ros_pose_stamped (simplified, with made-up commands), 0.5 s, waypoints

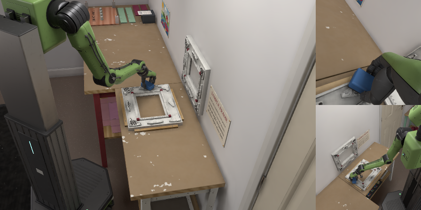R 547 -251 52, 0 0 -100, 97 -22 0, 38, tips 14 20 124, 24 73 125, 6 73 125, -11 43 56. Base. Camera -794 -984 1171, 69 34 -64, 47 -88 3
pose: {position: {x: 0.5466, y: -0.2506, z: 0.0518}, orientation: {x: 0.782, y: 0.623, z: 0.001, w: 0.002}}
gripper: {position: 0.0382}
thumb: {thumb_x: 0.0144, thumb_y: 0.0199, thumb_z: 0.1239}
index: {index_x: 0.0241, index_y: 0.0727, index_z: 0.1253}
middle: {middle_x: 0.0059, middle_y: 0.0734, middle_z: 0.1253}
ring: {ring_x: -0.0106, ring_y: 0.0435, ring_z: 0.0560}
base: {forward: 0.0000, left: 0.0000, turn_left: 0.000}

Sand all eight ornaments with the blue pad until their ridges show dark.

pose: {position: {x: 0.5404, y: -0.2450, z: 0.0508}, orientation: {x: 0.779, y: 0.627, z: -0.001, w: 0.002}}
gripper: {position: 0.0234}
thumb: {thumb_x: 0.0206, thumb_y: 0.0666, thumb_z: 0.1031}
index: {index_x: 0.0212, index_y: 0.0477, index_z: 0.1173}
middle: {middle_x: 0.0052, middle_y: 0.0500, middle_z: 0.1162}
